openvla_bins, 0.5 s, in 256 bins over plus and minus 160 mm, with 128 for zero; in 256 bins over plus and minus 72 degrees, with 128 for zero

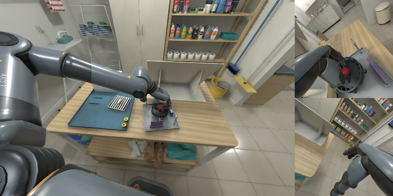R 488 4 193, 0 70 72, 25 -69 68, 96, tips 17 -13 122, 29 106 123, 6 107 125, -18 107 121. L 74 53 548, -1 71 71, -99 8 -9, 28, tips 17 -24 124, 25 -68 125, 6 -70 125, -13 -42 58. Base. Head 15 45. Camera 512, 0 -70 -71

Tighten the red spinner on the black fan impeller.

128 128 128 128 128 128 255 128 128 128 128 128 128 128 128 128 128 128 128 129 128 129 128 74 74 82 128 127 128 128 127 128 128 128 128 128 129 131 128 128 128 128 128
